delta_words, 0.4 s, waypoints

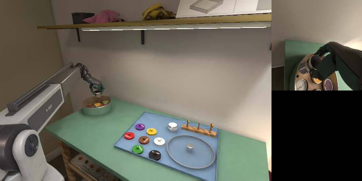R -312 470 1145, 0 100 0, 98 0 22, 45, tips 15 16 122, 24 76 123, 6 76 123, -8 28 65, -17 31 57. Base. Camera 586, -1 38 93, 100 3 0

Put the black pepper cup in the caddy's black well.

R right 1 down 24 near 2 close 15t501517496i499490499m500491498r500500499l500500501
